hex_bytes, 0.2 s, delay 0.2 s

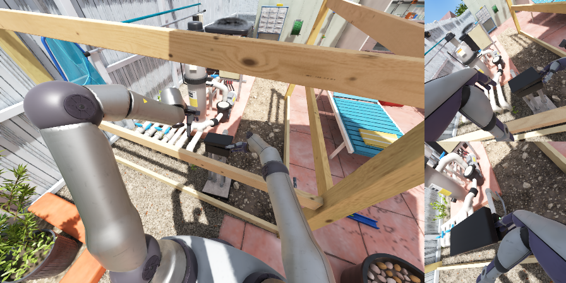R 126 764 665, -90 39 20, 42 66 63, 106, tips 16 -12 136, 28 116 137, 5 116 138, -18 116 134. L -106 489 571, 0 100 0, -19 0 -98, 106, tips 17 12 136, 28 -115 137, 5 -116 138, -18 -116 134. Camera 1444, 0 73 68, 100 0 0

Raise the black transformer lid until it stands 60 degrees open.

92F6ED7DE7F67E47FA000800800800800800800800800800800800800801800800800800800000800800800800800800800800800800800800
